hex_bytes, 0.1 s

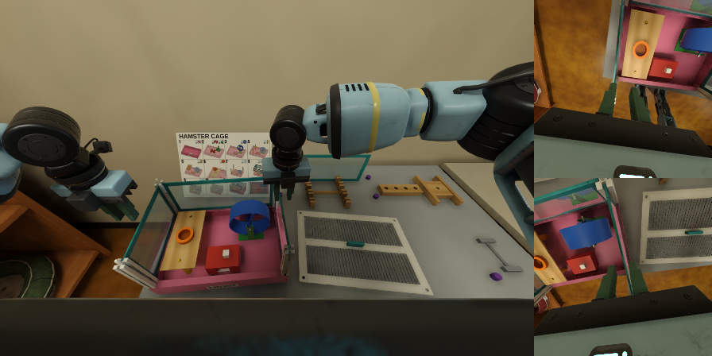R 45 388 318, 0 100 0, 100 0 9, 24. L -328 353 232, 0 100 0, 100 0 0, 24. Base. Head 0 45. Camera 1436, 0 71 71, 100 0 0

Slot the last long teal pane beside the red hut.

800800800800800800C92800800800800800800C9283A802800800800
